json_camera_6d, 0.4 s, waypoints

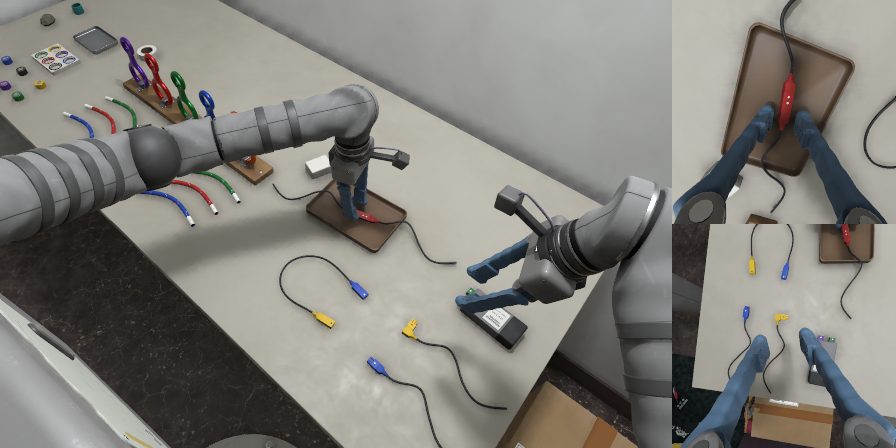R 204 94 650, -40 37 84, 45 -71 54, 40. L 41 -39 946, 6 61 79, -45 72 -52, 28. Camera 1525, 1 -59 -81
{"right": {"position": [0.204, 0.094, 0.650], "rotation": [-0.796, -0.593, -0.118, 0.451, -0.713, 0.537], "gripper": 0.040}, "left": {"position": [0.041, -0.039, 0.946], "rotation": [0.890, 0.325, -0.321, -0.452, 0.724, -0.521], "gripper": 0.028}}

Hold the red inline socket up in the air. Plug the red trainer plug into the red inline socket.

{"right": {"position": [0.204, 0.094, 0.650], "rotation": [-0.793, -0.597, -0.119, 0.456, -0.712, 0.534], "gripper": 0.040}, "left": {"position": [0.037, -0.094, 0.875], "rotation": [0.890, 0.326, -0.319, -0.452, 0.723, -0.522], "gripper": 0.028}}
